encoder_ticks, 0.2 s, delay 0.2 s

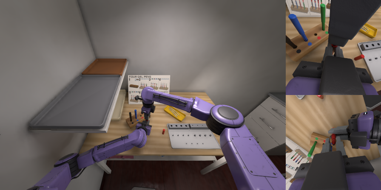R joints 93 11 80 73 -54 -99 -157, 544 3 941, 0 -1 -100, -93 36 0, 19. L joints 33 26 113 108 -32 74 -137, 545 3 872, 84 -22 -50, -25 -97 0, 11. Torso joints 767. Base. Camera 135 6 1492, 76 5 -65, 7 -100 0
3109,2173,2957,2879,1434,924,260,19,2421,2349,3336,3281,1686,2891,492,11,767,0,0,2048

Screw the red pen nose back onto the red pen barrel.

3112,2172,2951,2879,1437,929,291,7,2421,2350,3336,3282,1686,2891,492,0,767,0,0,2048
